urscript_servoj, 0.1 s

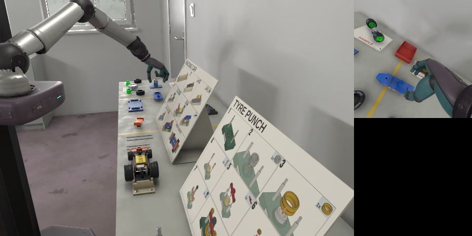R joints -66 65 4 53 -44 40 80, 388 661 108, -5 12 -99, 95 31 0, 58, tips 15 11 125, 24 84 125, 7 83 125, -10 40 66, -21 39 60. Torso joints 713. Base. Camera 751 -864 482, -16 92 -35, 99 16 -3
servoj([-1.1591, 1.1350, 0.0708, 0.9181, -0.7597, 0.6922, 1.4018])
rq_move(102)
set_thumb([0.015, 0.011, 0.125])
set_index([0.024, 0.084, 0.125])
set_middle([0.007, 0.083, 0.125])
set_ring([-0.010, 0.040, 0.066])
set_little([-0.021, 0.039, 0.060])
set_torso([0.713])
set_base([0.000, 0.000, 0.0000])

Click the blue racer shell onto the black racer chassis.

servoj([-1.1834, 1.2518, 0.0604, 0.7958, -0.7561, 0.6998, 1.4220])
set_thumb([0.015, 0.010, 0.125])
